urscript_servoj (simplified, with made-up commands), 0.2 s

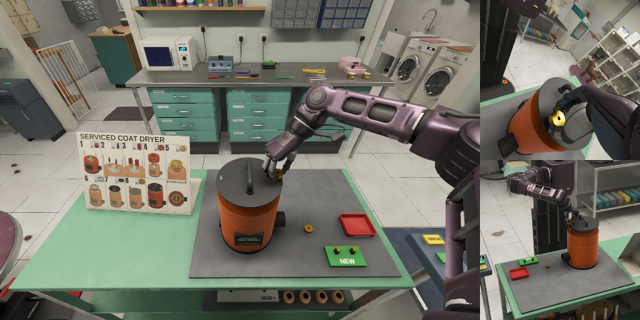R joints 104 45 -105 85 136 -75 -77, 483 -137 289, 0 0 -100, -33 94 0, 20, tips 11 23 104, 21 55 105, 6 56 105, -9 36 47, -18 35 43. Torso joints 744. Base. Camera 135 -9 652, 75 -6 -66, -8 -100 0
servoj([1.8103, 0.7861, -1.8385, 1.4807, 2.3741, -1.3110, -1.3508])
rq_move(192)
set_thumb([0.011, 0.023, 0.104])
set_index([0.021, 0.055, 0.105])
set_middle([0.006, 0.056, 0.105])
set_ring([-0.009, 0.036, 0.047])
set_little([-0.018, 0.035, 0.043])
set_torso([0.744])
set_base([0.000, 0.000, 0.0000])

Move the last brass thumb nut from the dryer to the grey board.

servoj([1.8262, 0.7851, -1.8282, 1.4757, 2.3808, -1.3314, -1.3389])
rq_move(239)
set_thumb([0.012, 0.037, 0.100])
set_index([0.018, 0.047, 0.102])
set_middle([0.005, 0.048, 0.102])
set_ring([-0.009, 0.036, 0.046])
set_little([-0.018, 0.034, 0.044])
set_base([0.000, 0.000, -0.0002])
